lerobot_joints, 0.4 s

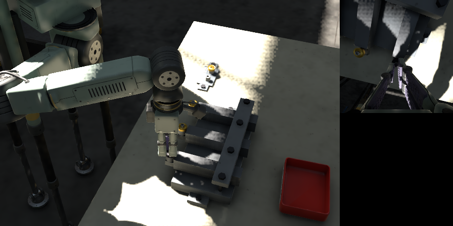R joints 67 105 -71 113 -68 100 9, 639 -53 89, 0 0 -100, 66 -75 0, 8. Torso joints 582. Base. Camera 1134 -553 895, -50 51 -70, 72 70 0
{"j1.pos": 67.2, "j2.pos": 105.5, "j3.pos": -71.3, "j4.pos": 113.3, "j5.pos": -68.1, "j6.pos": 100.3, "j7.pos": 9.0, "grip.pos": 7, "t1.pos": 582.5, "forward.pos": 0.0, "left.pos": 0.0, "turn_left.pos": 0.0}

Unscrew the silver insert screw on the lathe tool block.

{"j1.pos": 66.6, "j2.pos": 105.1, "j3.pos": -71.5, "j4.pos": 112.2, "j5.pos": -68.8, "j6.pos": 100.7, "j7.pos": -46.7, "grip.pos": 0, "t1.pos": 582.8, "forward.pos": -0.2, "left.pos": 0.1, "turn_left.pos": 0.0}
